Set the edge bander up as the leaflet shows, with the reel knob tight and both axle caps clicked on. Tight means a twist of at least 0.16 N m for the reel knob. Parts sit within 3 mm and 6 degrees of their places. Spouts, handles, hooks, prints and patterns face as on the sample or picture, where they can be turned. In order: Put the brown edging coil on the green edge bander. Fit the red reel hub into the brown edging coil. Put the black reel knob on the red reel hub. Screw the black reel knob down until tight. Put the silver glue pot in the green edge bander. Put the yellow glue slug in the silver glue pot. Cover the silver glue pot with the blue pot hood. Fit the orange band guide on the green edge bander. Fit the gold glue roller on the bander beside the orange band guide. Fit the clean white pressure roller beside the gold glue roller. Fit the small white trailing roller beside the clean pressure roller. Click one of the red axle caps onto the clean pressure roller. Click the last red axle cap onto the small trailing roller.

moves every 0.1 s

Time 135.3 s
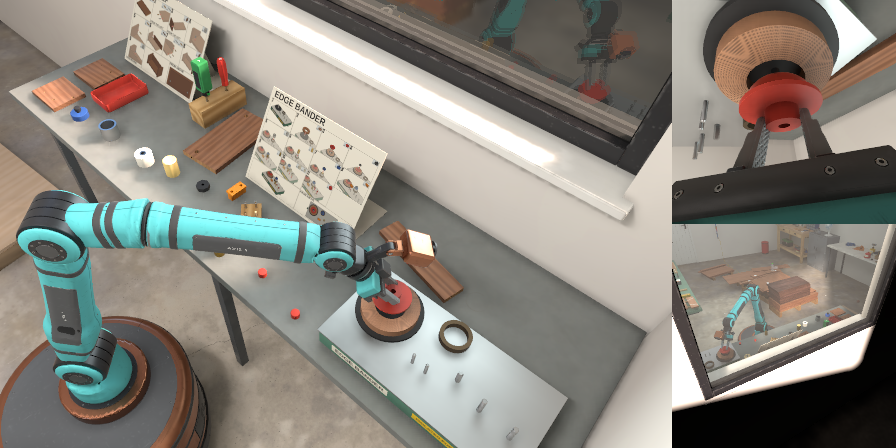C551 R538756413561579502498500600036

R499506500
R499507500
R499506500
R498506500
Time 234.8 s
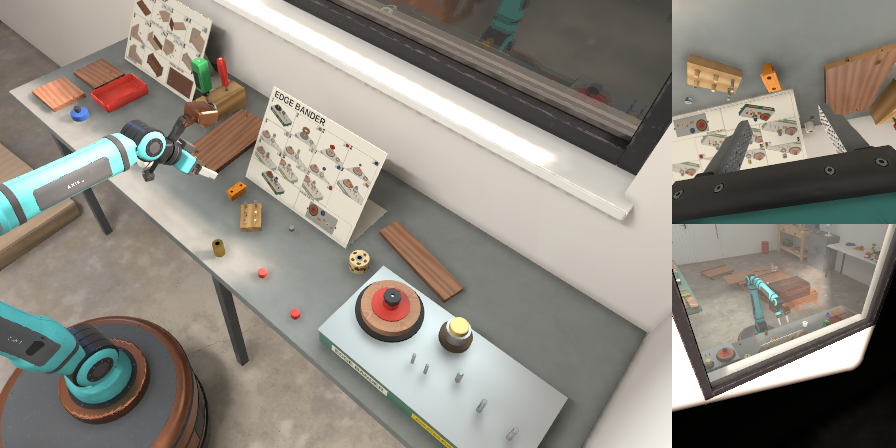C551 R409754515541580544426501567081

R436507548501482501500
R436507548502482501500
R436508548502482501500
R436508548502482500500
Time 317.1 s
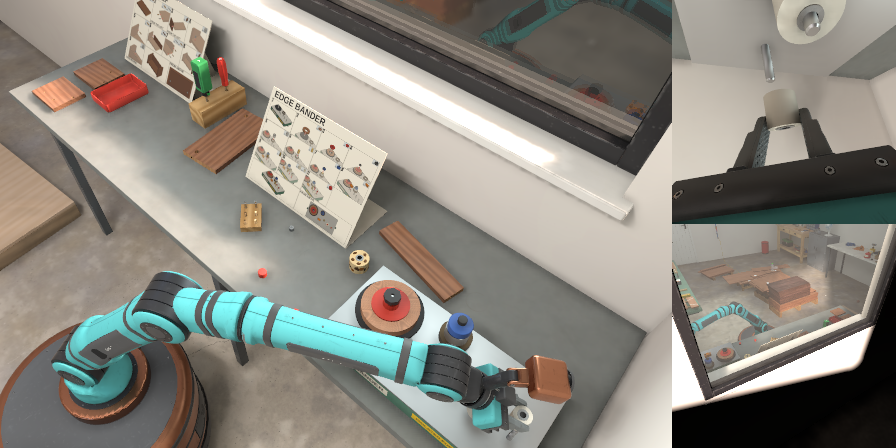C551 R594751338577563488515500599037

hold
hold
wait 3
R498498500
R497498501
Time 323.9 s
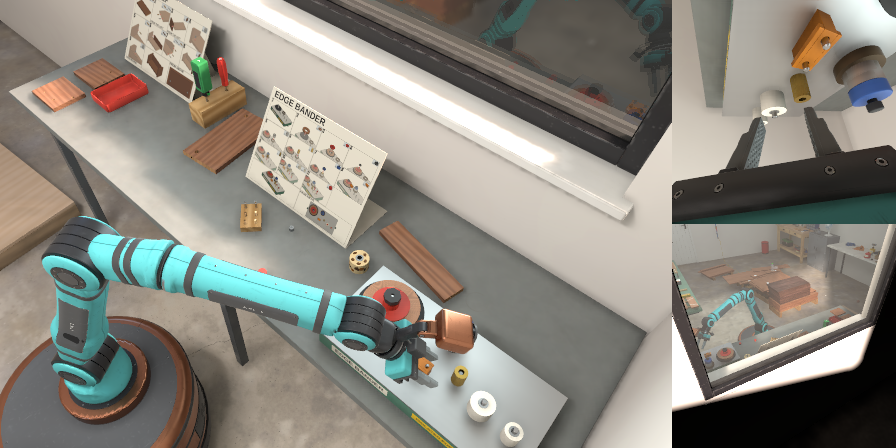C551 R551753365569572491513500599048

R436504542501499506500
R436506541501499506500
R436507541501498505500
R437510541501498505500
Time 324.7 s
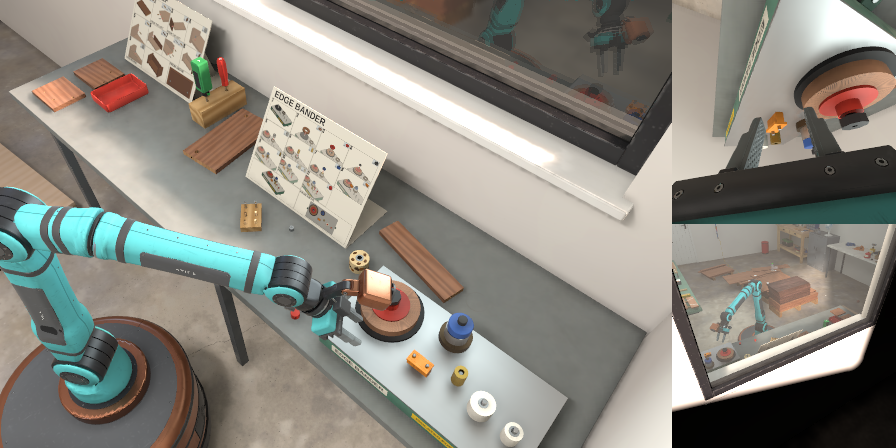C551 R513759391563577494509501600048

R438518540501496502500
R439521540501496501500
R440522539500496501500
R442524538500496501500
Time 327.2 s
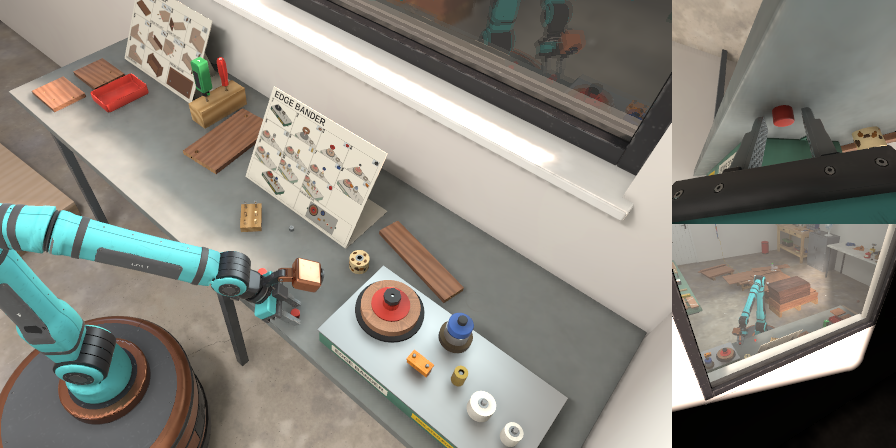C551 R479789418561579501498500600031

R499498500500500500460
R499499500501500500477
R498499500
hold
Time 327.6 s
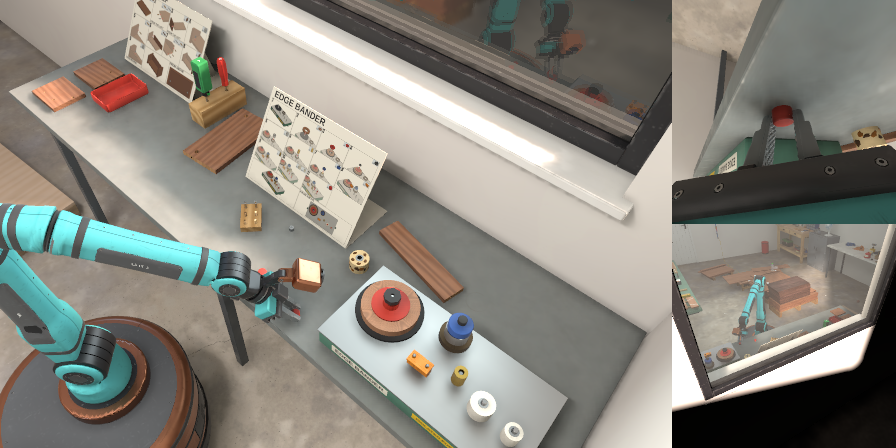C551 R479789418561579502498500600022

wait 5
R499499500
hold
hold
R500487500
R502474498
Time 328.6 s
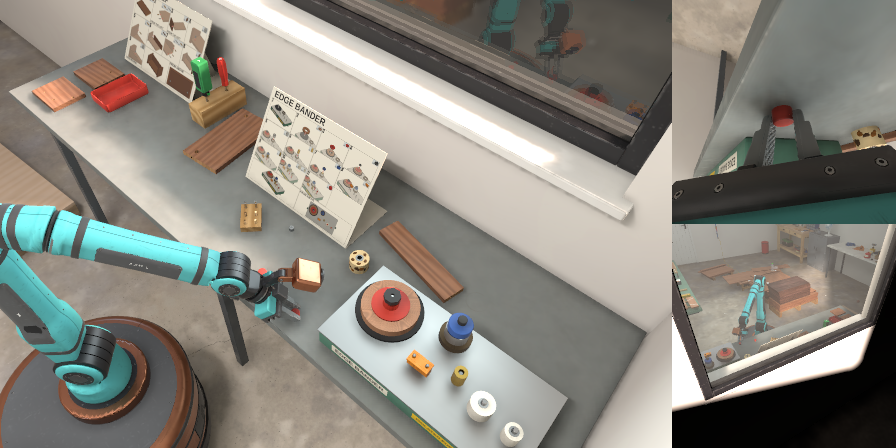C551 R479788418561579502498499600022

R511458492499501500500
R522449484499502500500
R535449476500504500500
R545453470500505500500
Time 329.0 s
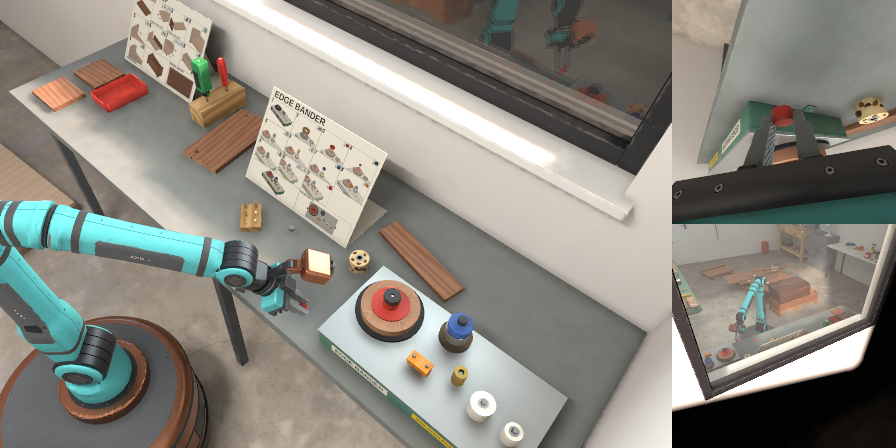C551 R486774413561580500500500600022

R552460465500505500500
R557465462500505500500
R559471460500504500500
R560475460500504500500
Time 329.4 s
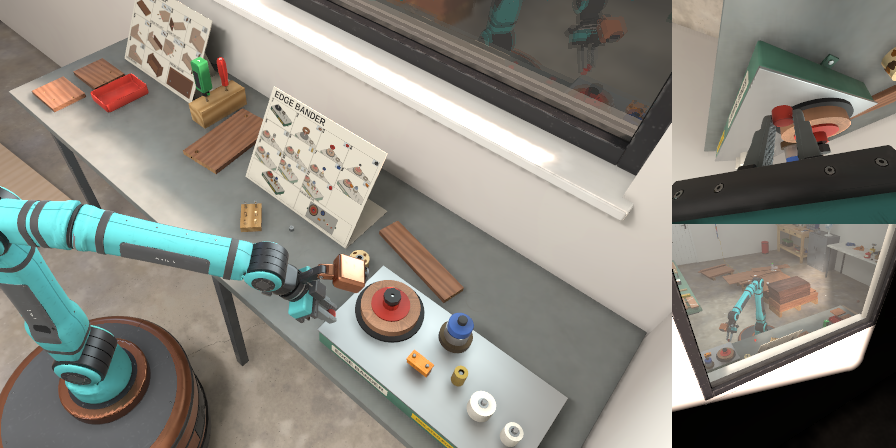C551 R501764403560580498505499600022

R561479460499504500500
R562482460499504500500
R563486459
R563488459500503500500
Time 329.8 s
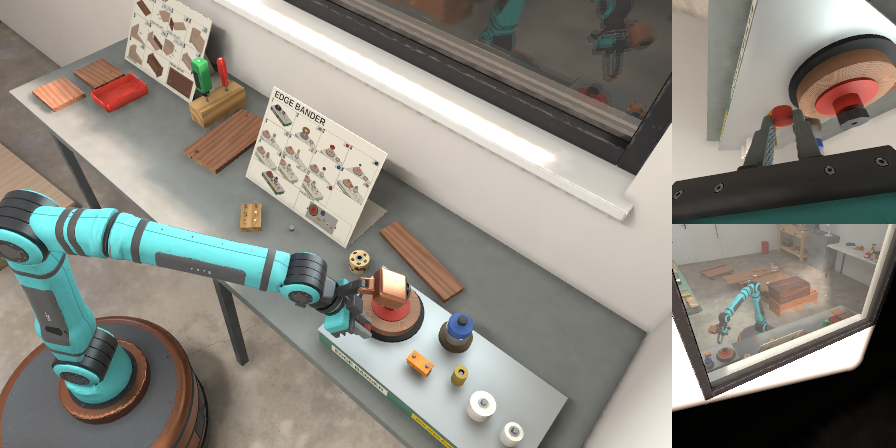C551 R523758389559581495509500600022

R564491459500503499500
R564492460
R564495460500502498500
R564496460500502498500
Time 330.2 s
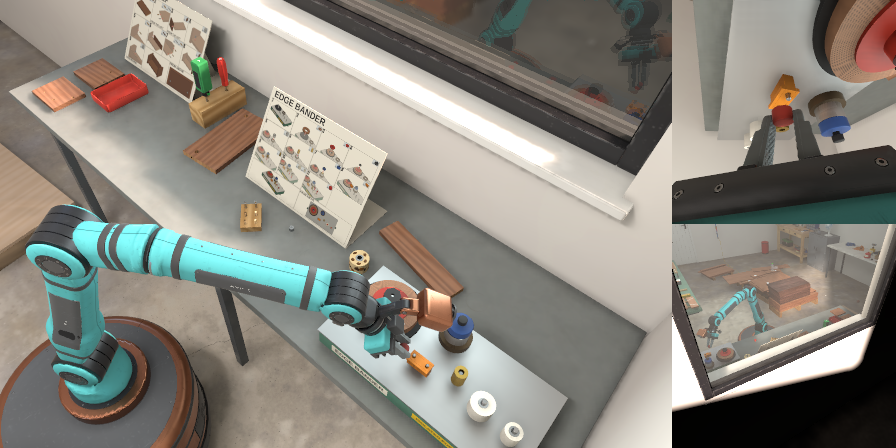C551 R543756376559580494511500599022

R564497460
R564498459499502498500
R564499460499502499500
R562500461499502499500
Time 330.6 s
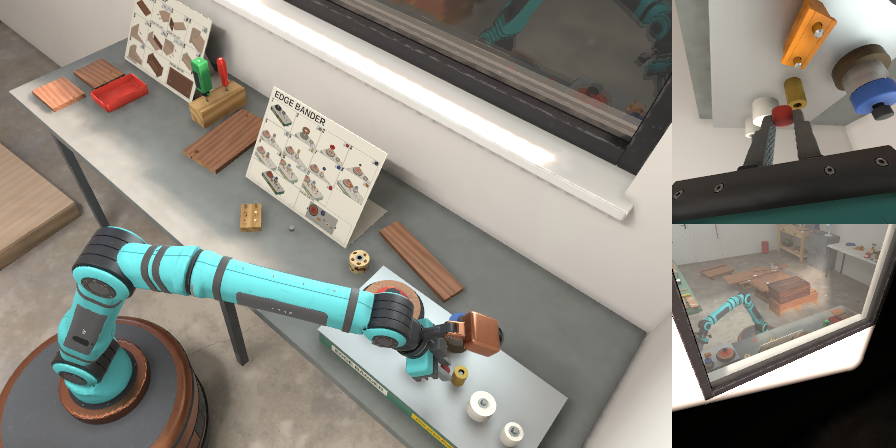C551 R564756364560580492513500599022

R556501465500502499500
R549502469
R538503476
R528503482
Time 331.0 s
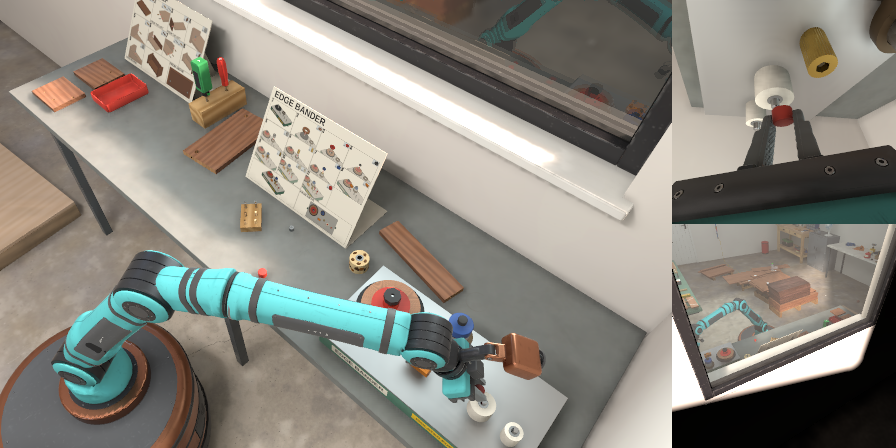C551 R578757355560580491515500599022

R516502489500501499500
R507500494
hold
hold
hold
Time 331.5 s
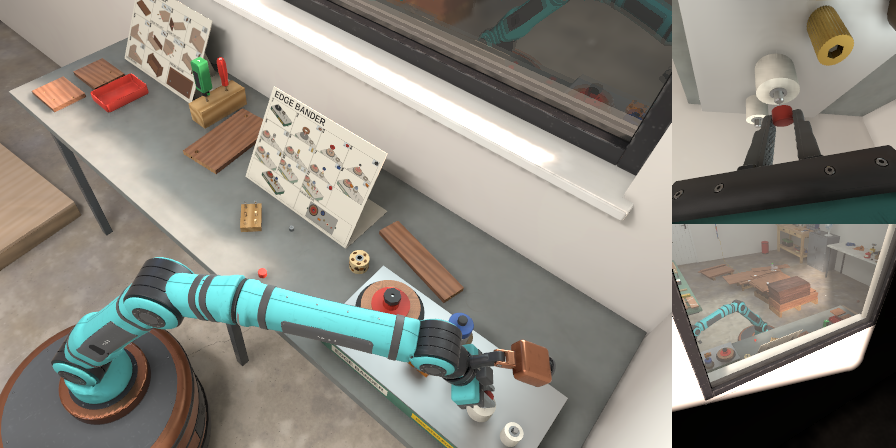C551 R582758352560579491516500599022

hold
R499500499
R498501499
R498503498
R498504499
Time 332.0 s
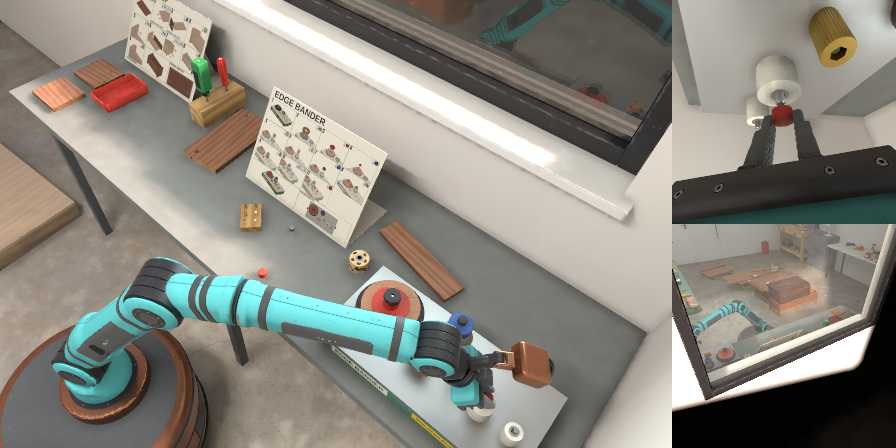C551 R582759352560579491515500599022

R498505499
R499505500
R499505500
R499505500
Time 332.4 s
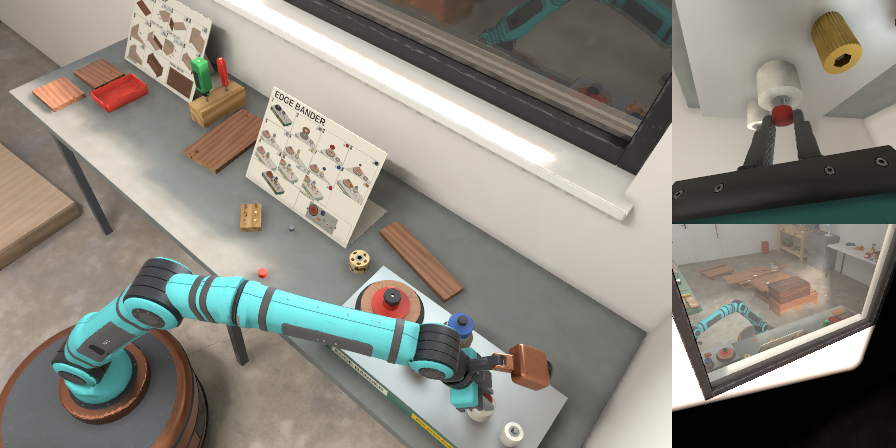C551 R582761351560579491515500599022

R499505500
R499506500
R499506500
R499506500
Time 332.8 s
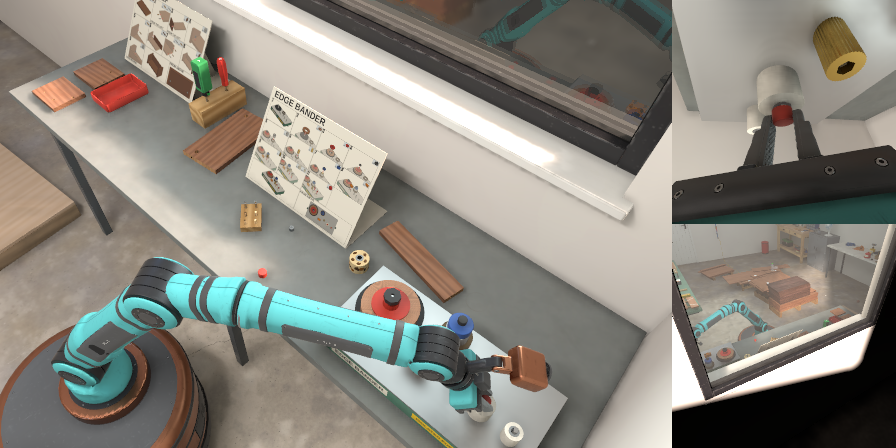C551 R582763352560579491515500599022

R499506500
R499506500
R499508500
R499511500
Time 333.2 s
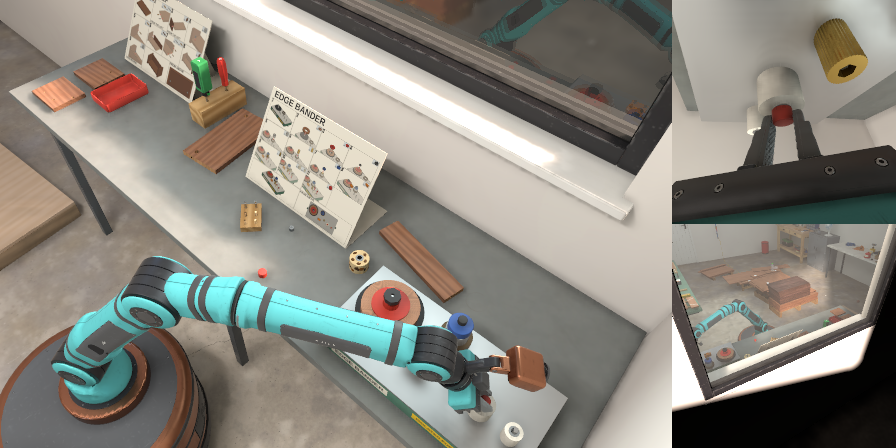C551 R582764352561578491515500599022

R499513500500500501500
R499514499
R499499500500500500500
R499498500500500501500
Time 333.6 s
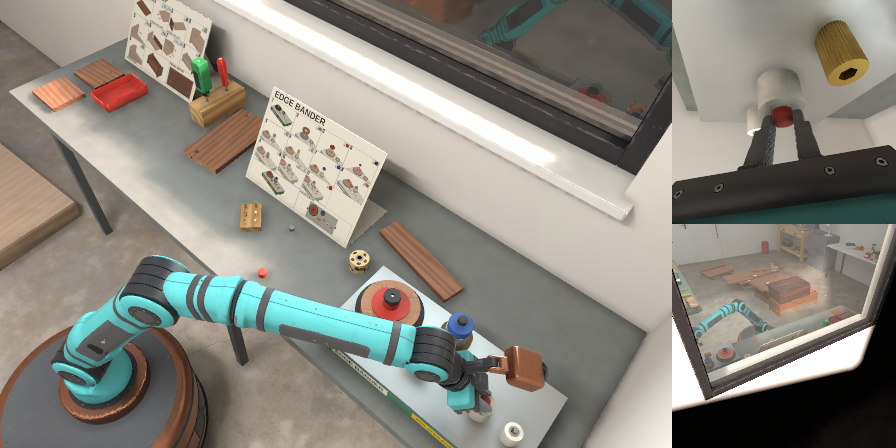C551 R582764352562578490515500599022

hold
R499498500
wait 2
R499498499500500500515
R499498499500500501500
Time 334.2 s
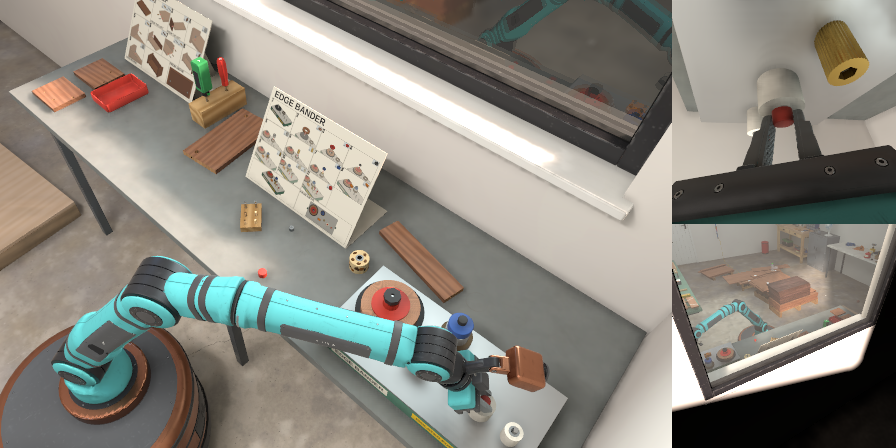C551 R582764352561578490515500599023

hold
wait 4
R499498500
R499497500
hold
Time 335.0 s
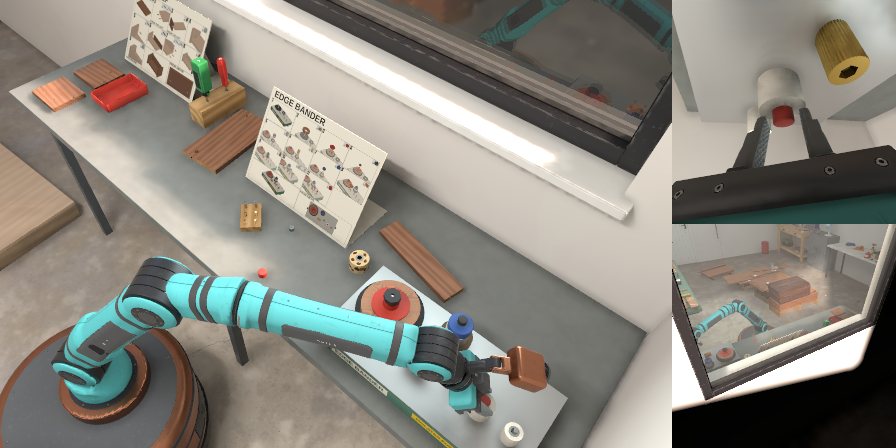C551 R582764351561579490515500599037

hold
hold
R498496500
R494488501
R488478503
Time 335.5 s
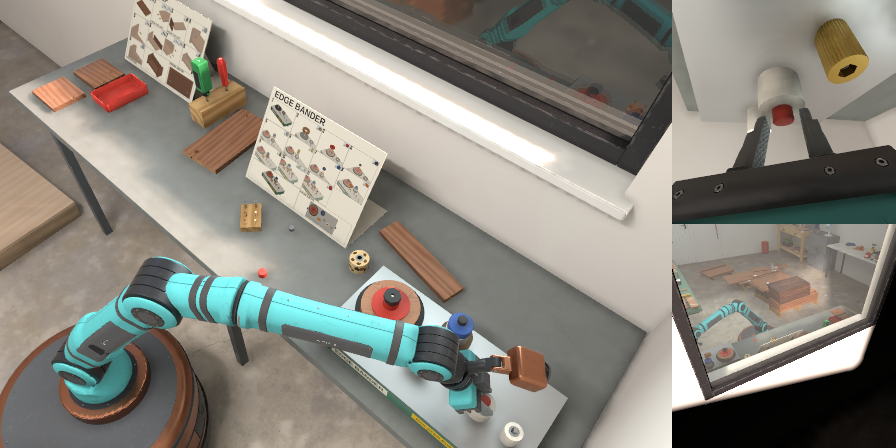C551 R582764351560579490515500599037

R473475512
R458478523500499500500
R445484533
R438488538500498500500
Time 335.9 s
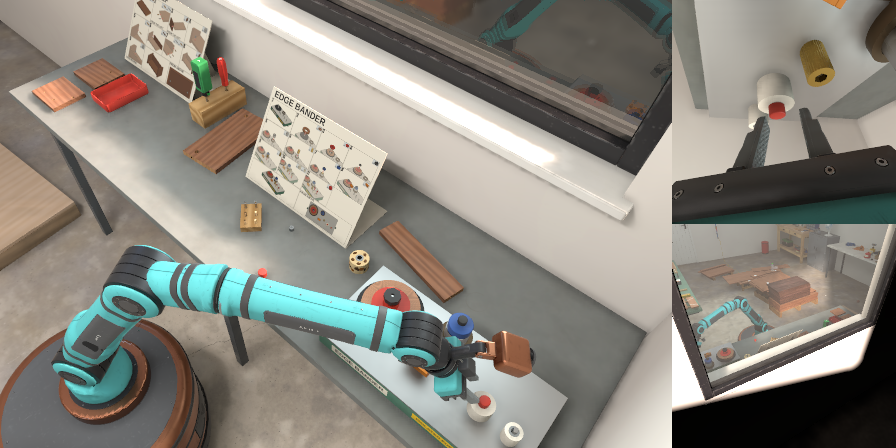C551 R572757357561579491515500599037

R436492540
R436495542500498499511
R437498542
R437500543500498499500
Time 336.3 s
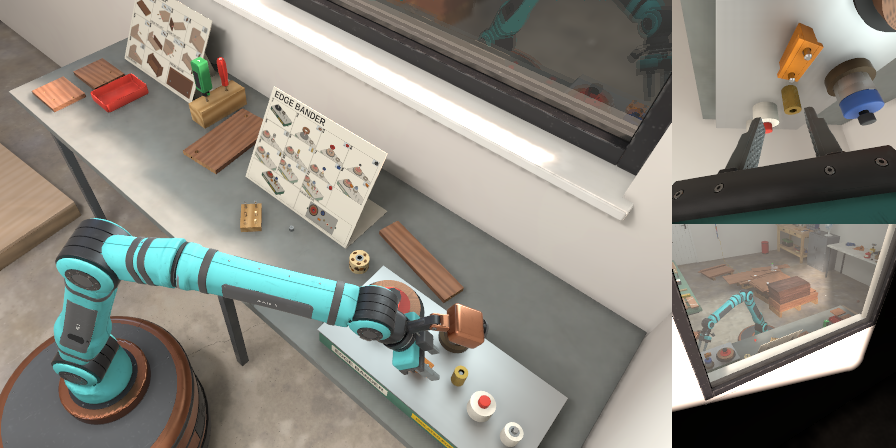C551 R555755368561578491513500599048

R438502543500498500500
R438503544500497500500
R438505544
R438507545500497500500
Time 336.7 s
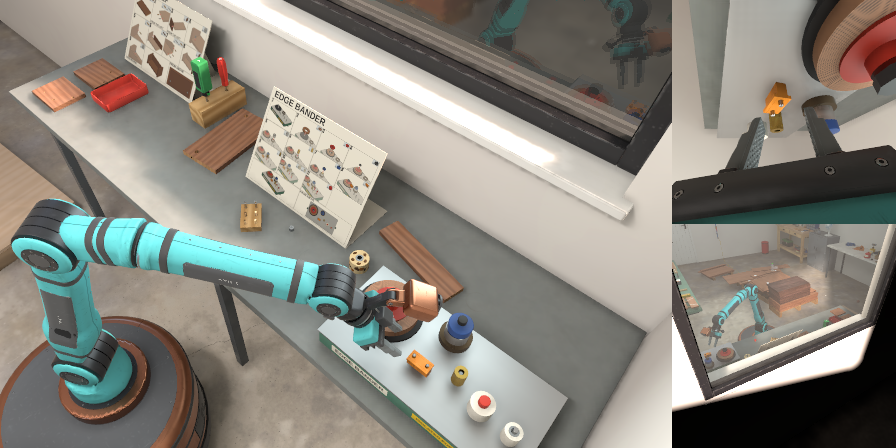C551 R534757384563578493511501599048

R439509544501497500500
R440510545501497500500
R440511544501497500500
R440512545500496500500
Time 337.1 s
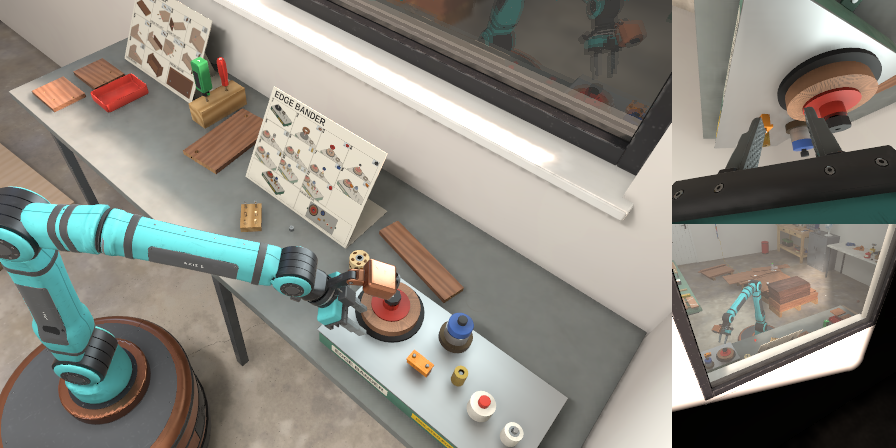C551 R516760398563577495508500600048

R439513545500496501500
R440514545500495501500
R440514545500495501500
R440515544500494501500
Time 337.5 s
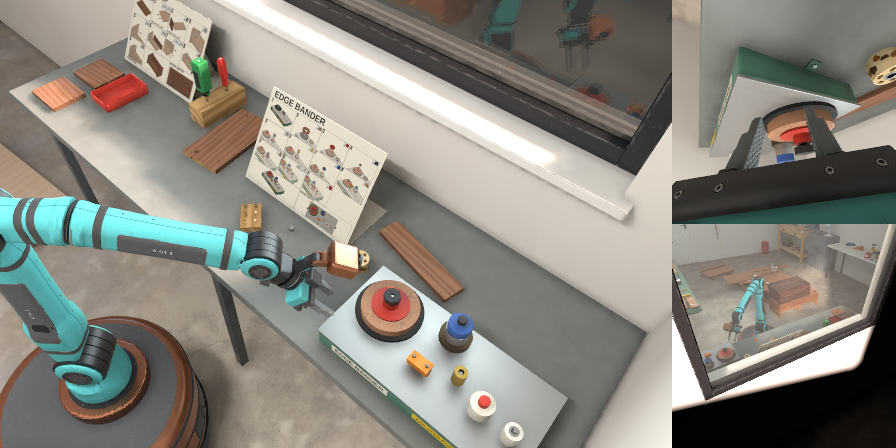C551 R498764412563578497503501600048

R440515545501494501500
R440515545501493502500
R440515545501493502500
R440515545500492501500
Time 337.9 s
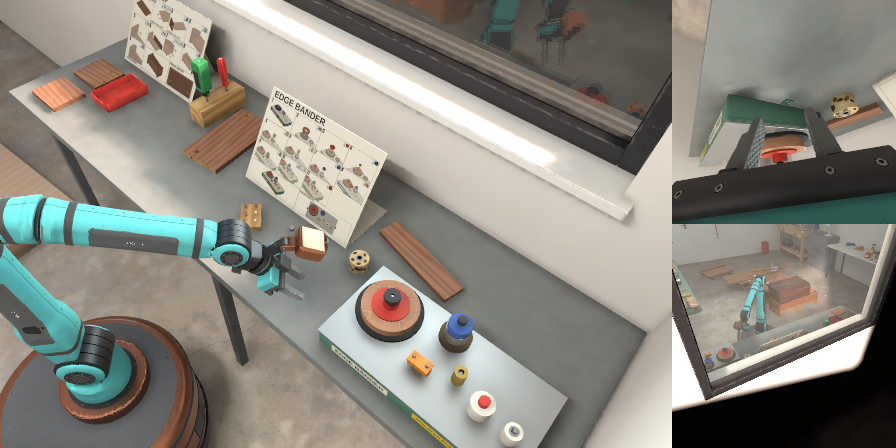C551 R480769426562578502497500600048

R441515544500491501500
R443515543500491501500
R448514539501491501500
R455513534501492501500
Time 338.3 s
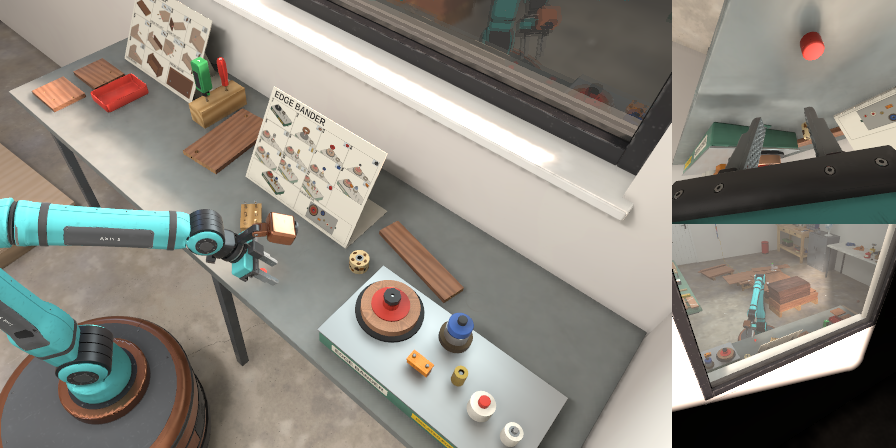C551 R463774440561579507488501599048

R464511527501493501500
R473509520500495501500
R484506512
R491503506500498500500
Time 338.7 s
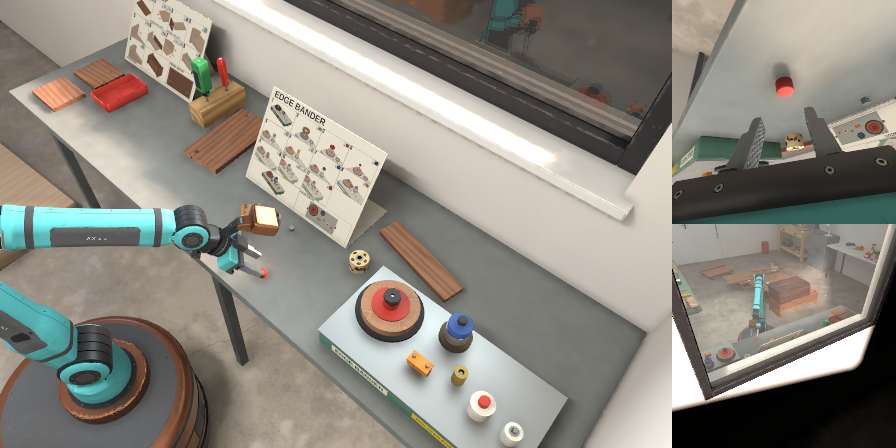C551 R453778448560579511482501598048

hold
hold
hold
hold
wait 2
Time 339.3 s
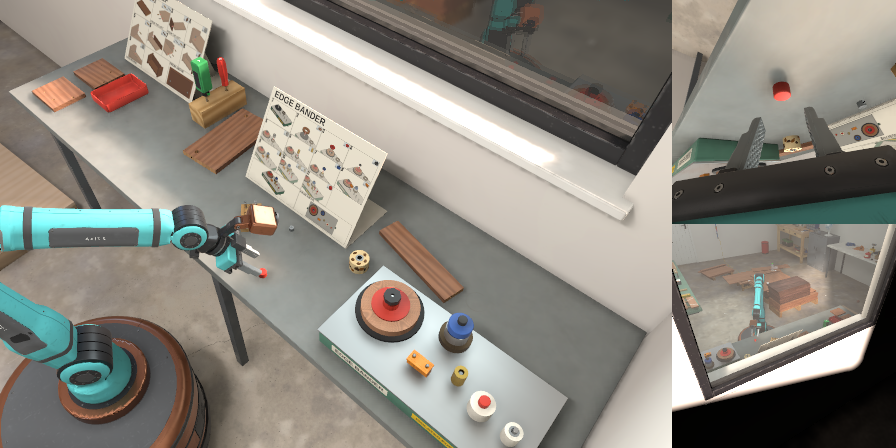C551 R452778448560579512481501598048

R500499499
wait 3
R502507501
R504515502
R506523503
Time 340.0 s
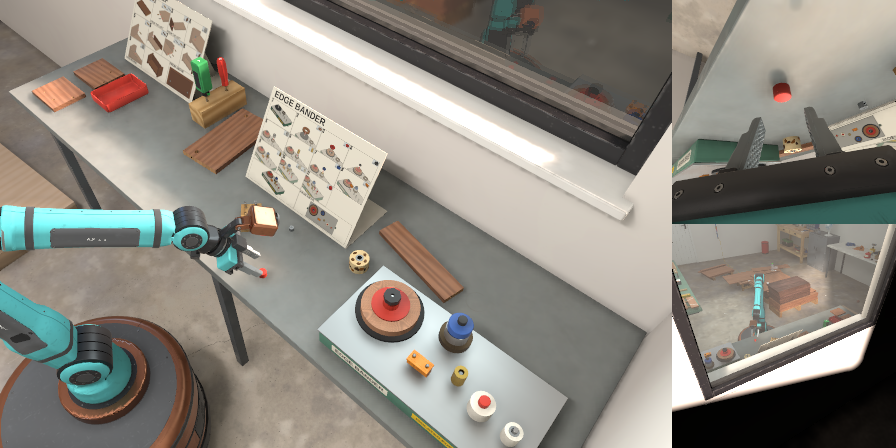C551 R453780448560579512481501598048

R507526502501500501500
R506524501
R505519501
R503511500
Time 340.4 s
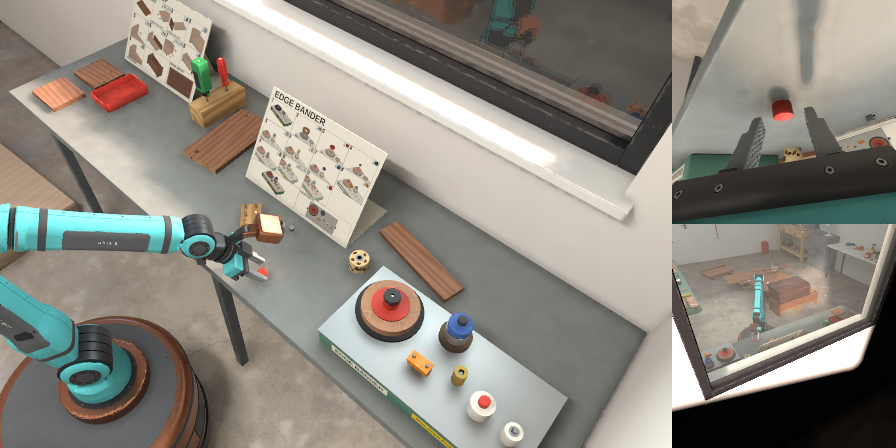C551 R455788449560579512481500598048

R501505500
hold
R499500500500500499460
R499499500500500499460
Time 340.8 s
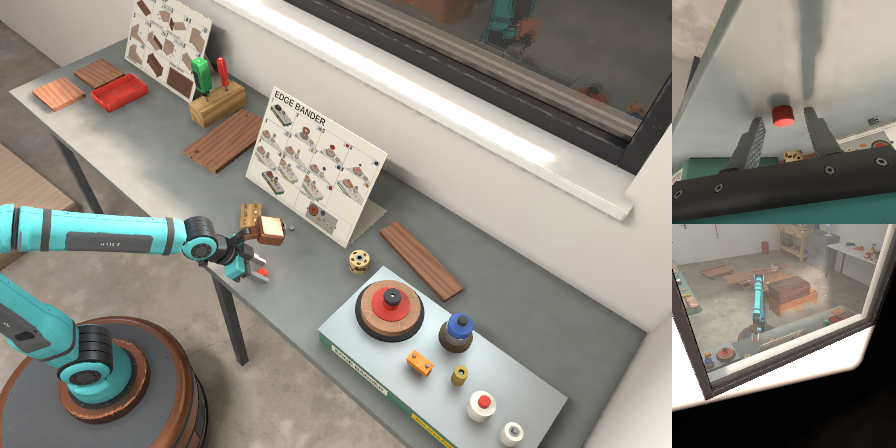C551 R456789449560579512481500598038

R499499499500500500462
hold
hold
hold
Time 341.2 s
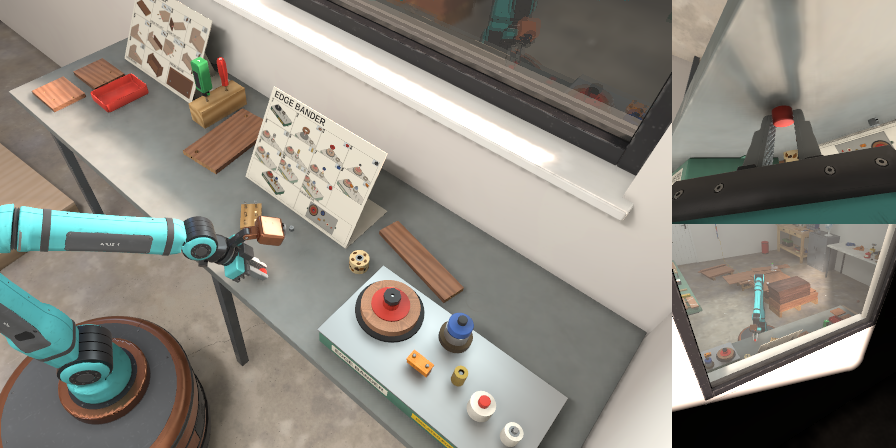C551 R456789449560579512480500598023

R503489497500501500500
R509480492500502499500
R523473480500505499500
R537471467500508499500
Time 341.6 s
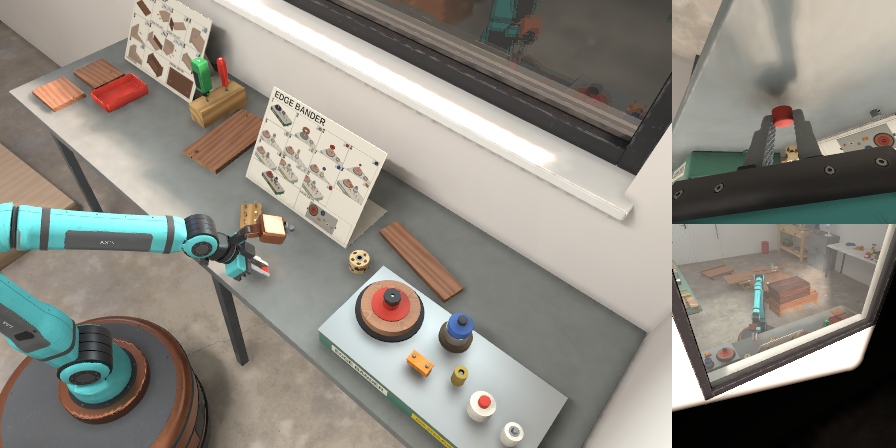C551 R458785447560579511482500598023

R548473457500511500500
R554473452499512500500
R556474451499512500500
R557473450499511499500
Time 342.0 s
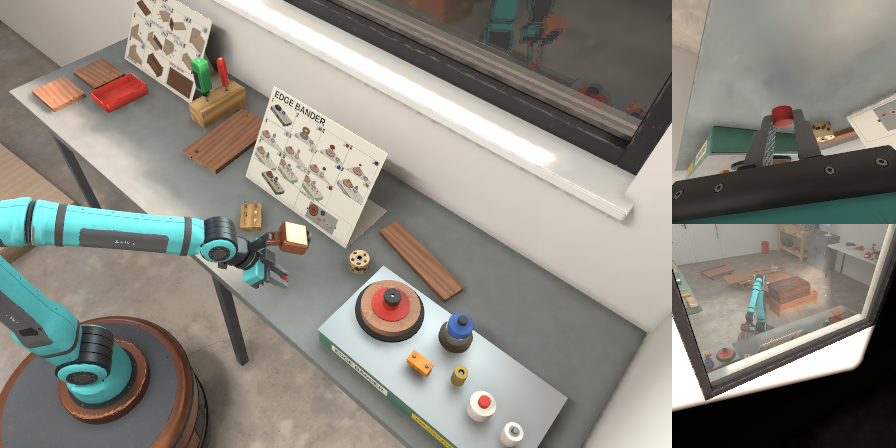C551 R471778436561579505492499600023

R557474450499510499500
R558474451500509499500
R558474451500509499500
R558474452500509499500
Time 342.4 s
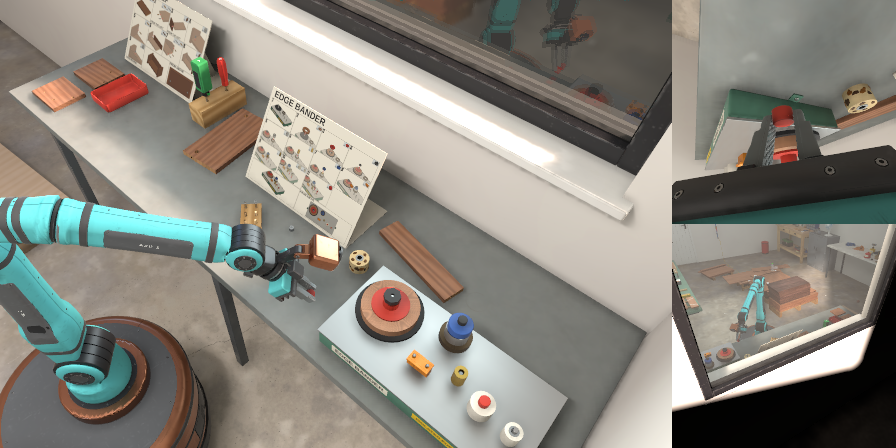C551 R491769419561579498504499600023

R558475452499508499500
R557476452499508499500
R558477452499507499500
R558478452499507499500
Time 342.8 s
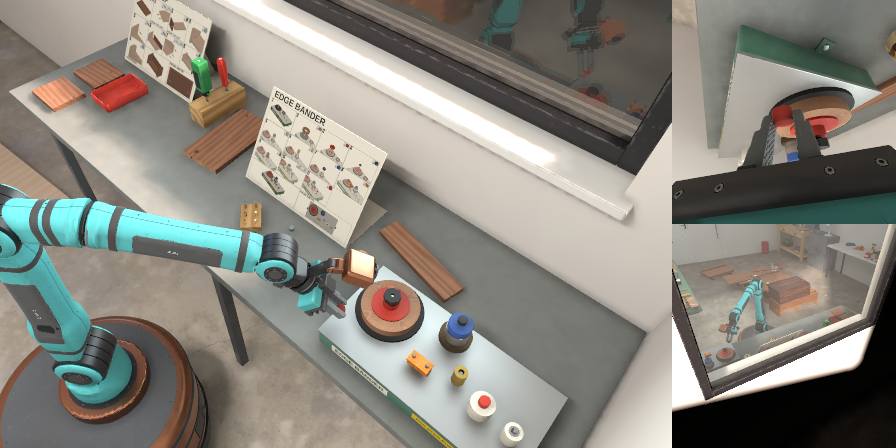C551 R509762404561579493512500599023

R559479452500506499500
R559480452500506500500
R559481452500505499500
R559483452499505499500
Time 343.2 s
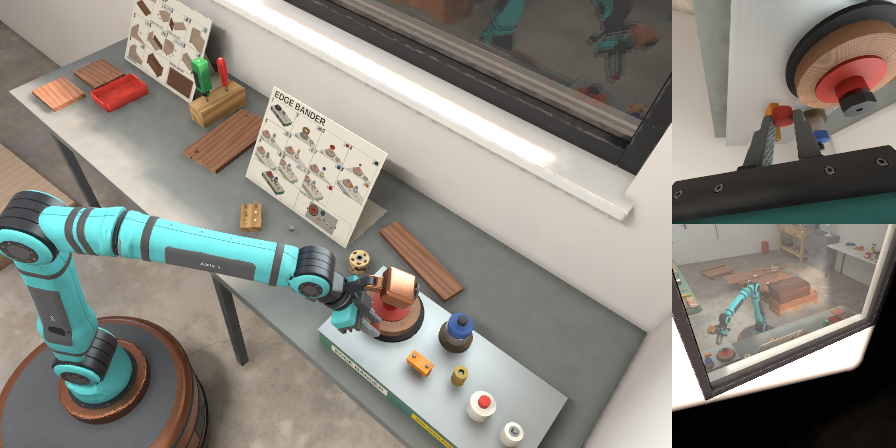C551 R528756389560579489518500598023

R560485453499505499500
R560487452499505500500
R561489453500505500500
R561491452500504499500
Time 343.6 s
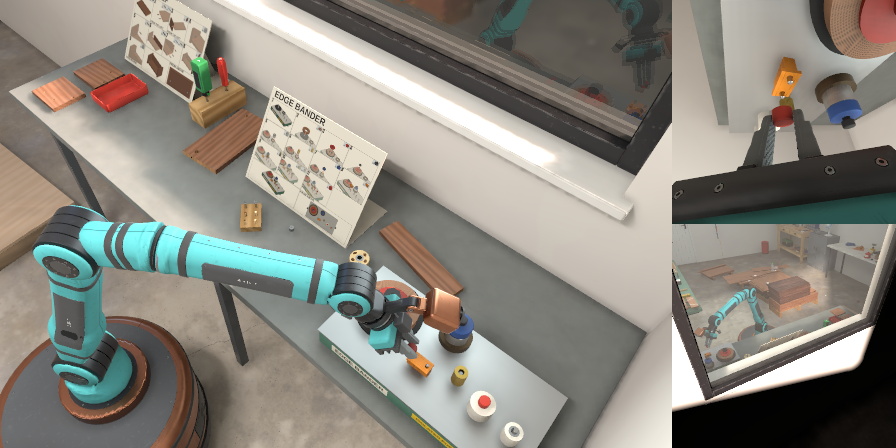C551 R547752374559580486523500597023

R561493453500504499500
R561496453500504499500
R561499453500504499500
R561502454499504499500
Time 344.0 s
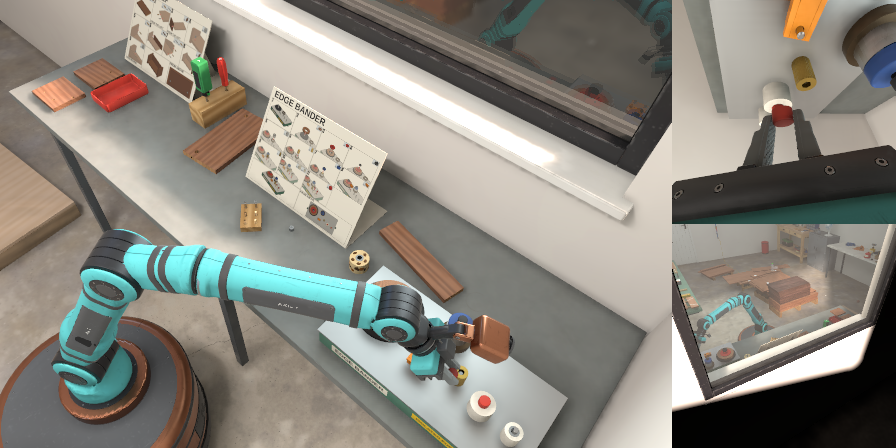C551 R566751359558580484528500596023

R561505454499503499500
R559508455499503500500
R554511460
R546513465500502499500
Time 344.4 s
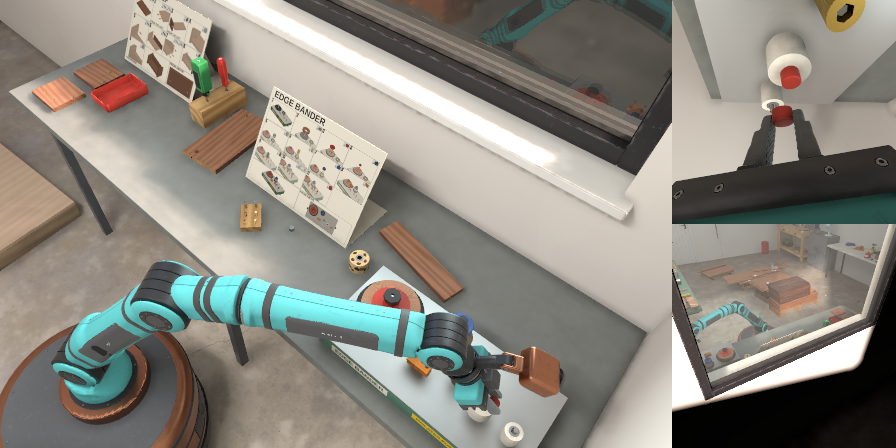C551 R583753347558580481530500595023

R535512473500502499500
R525510480
R515506489
R507503494
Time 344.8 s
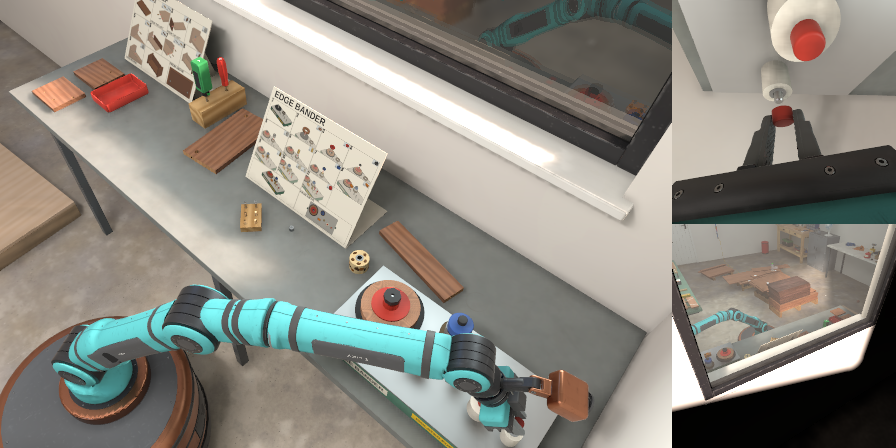C551 R594757338558579480532500595023

hold
hold
hold
hold
R498500500
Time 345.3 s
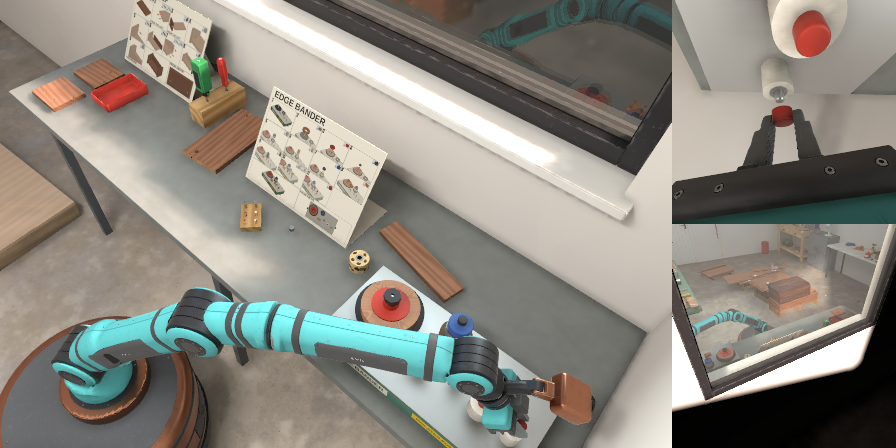C551 R596758337558579480532500595023

R497501500
R497503500
R497504500
R497505500
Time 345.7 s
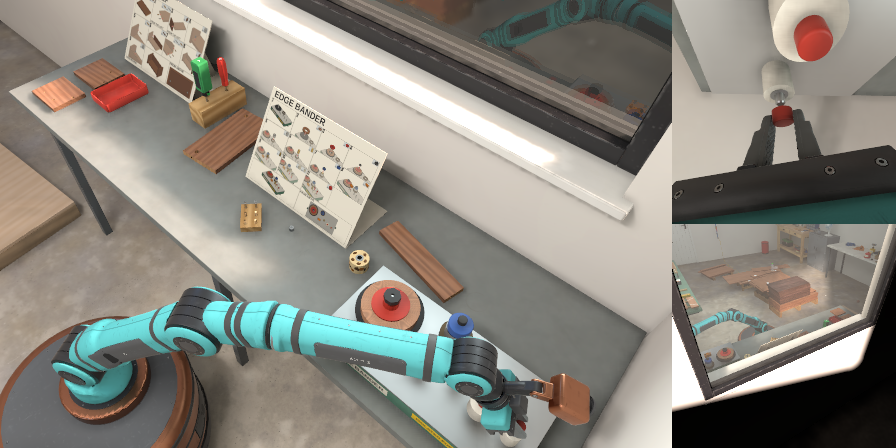C551 R595759337558579480532500595023

R498505500
R498505500
R499505500
R499505500
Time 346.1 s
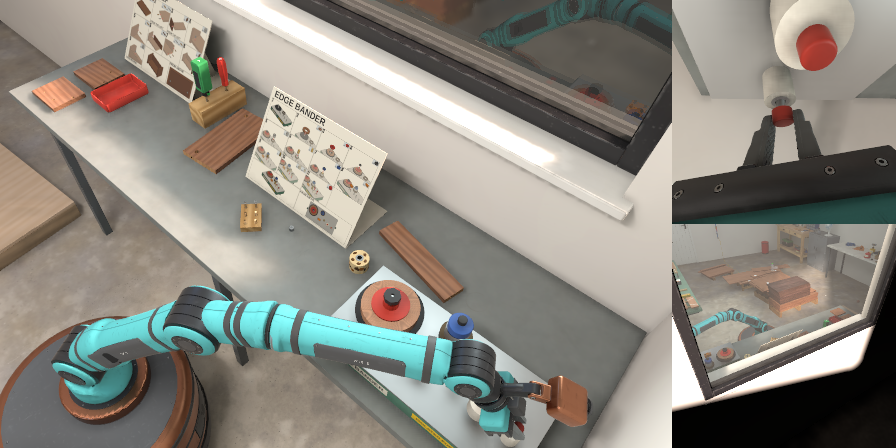C551 R595762337558579480532500595023

R499506500
R499506500
R499506500
R499506500
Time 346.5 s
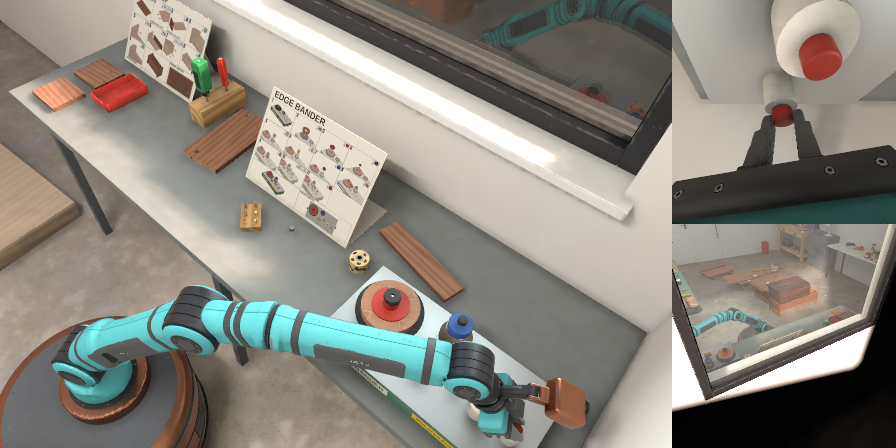C551 R595764337558579480532500595023

R499506500
R499509500
R499511500
R499513500
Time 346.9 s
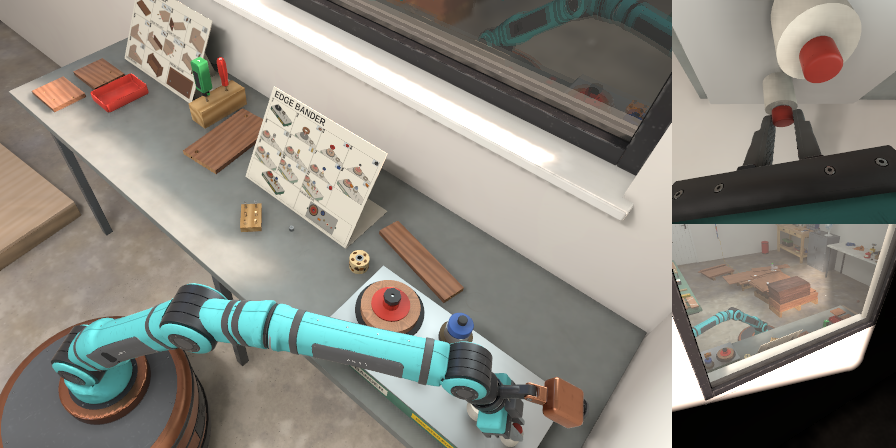C551 R595764337559578480532500595023

R499515500
R499515500
R499499500500500500500
R499499500501500501500
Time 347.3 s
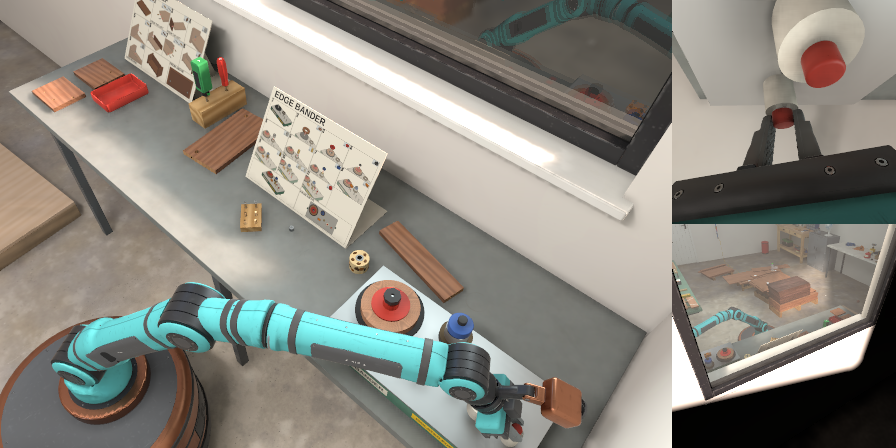C551 R595765337560578479532500595023

hold
hold
hold
hold
R499499500501500501514
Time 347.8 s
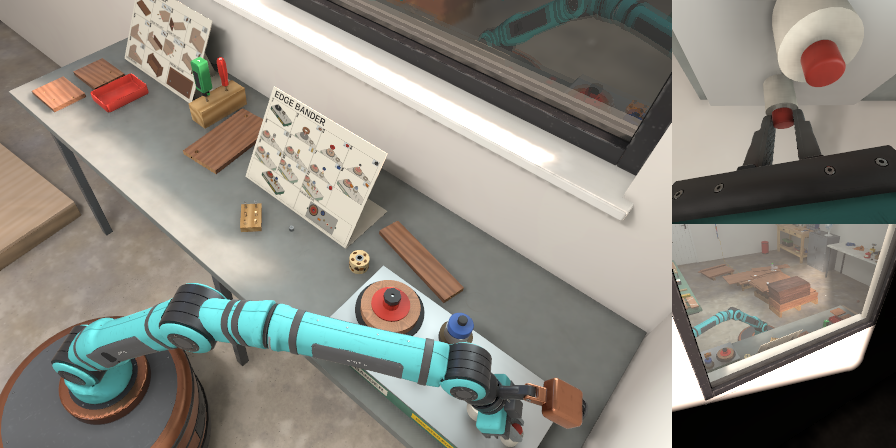C551 R595765337559578480532500595023

hold
hold
hold
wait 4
R498497500
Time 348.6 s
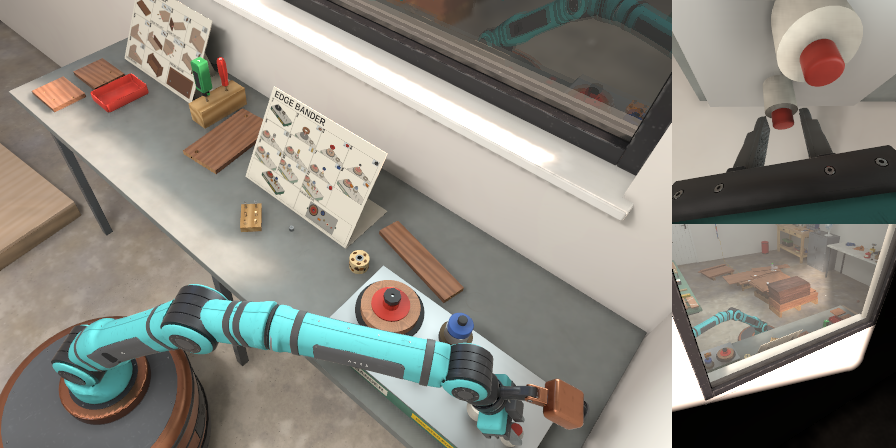C551 R595765337558579481532500595037

hold
hold
R495487501
R490478502499499500500
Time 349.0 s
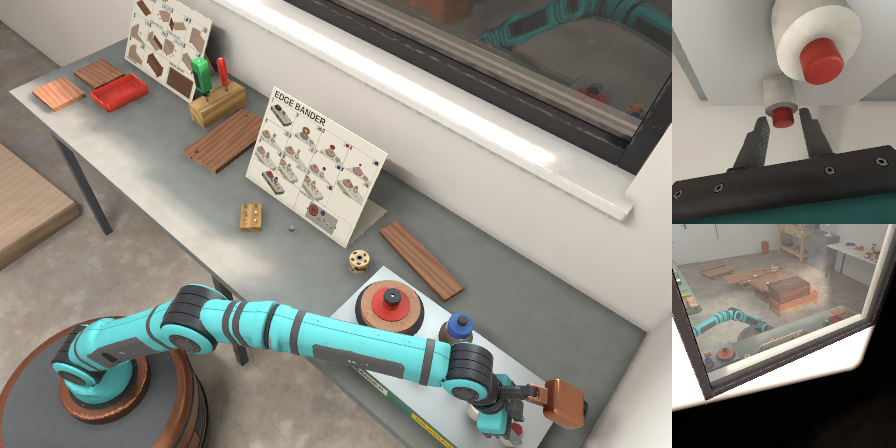C551 R595764337558579481532500595037

R477469505499493500500
R464467508499486499500
R456470509500480498500
R453473509500477498500
